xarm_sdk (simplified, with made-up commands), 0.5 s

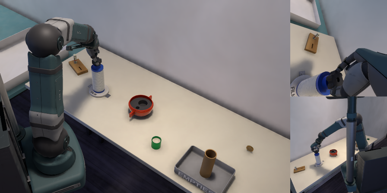R 357 429 191, 14 -6 -99, 40 92 1, 19, tips 7 22 123, 18 66 124, 7 45 63. Base. Camera 29 -733 1050, 34 66 -67, 91 -42 4
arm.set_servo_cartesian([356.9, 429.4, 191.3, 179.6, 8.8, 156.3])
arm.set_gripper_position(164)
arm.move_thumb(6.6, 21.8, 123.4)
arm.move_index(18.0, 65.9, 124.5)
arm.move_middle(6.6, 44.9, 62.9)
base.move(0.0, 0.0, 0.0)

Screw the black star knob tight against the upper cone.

arm.set_servo_cartesian([360.7, 426.4, 192.2, 180.4, -2.5, 139.3])
arm.set_gripper_position(30)
arm.move_thumb(28.3, 53.6, 112.8)
arm.move_index(19.2, 44.1, 116.4)
arm.move_middle(6.7, 44.9, 62.8)
base.move(0.2, 0.0, 0.0)
